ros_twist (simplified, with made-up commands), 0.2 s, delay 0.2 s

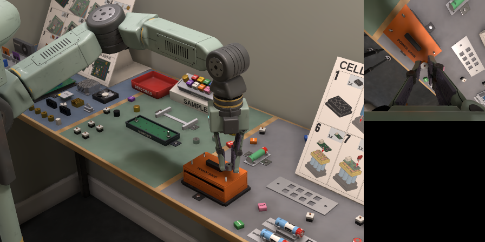R 418 -520 100, 0 0 -100, 50 -87 0, 15. Base. Camera -648 -953 856, 78 40 -49, 43 -90 -5

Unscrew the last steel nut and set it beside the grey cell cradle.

twist: {linear: {x: 0.178, y: -0.058, z: -0.039}, angular: {x: 0.00, y: 0.00, z: -1.28}}
gripper: {position: 0.008}
cmd_vel: {linear: {x: 0.000, y: 0.000}, angular: {z: 0.00}}
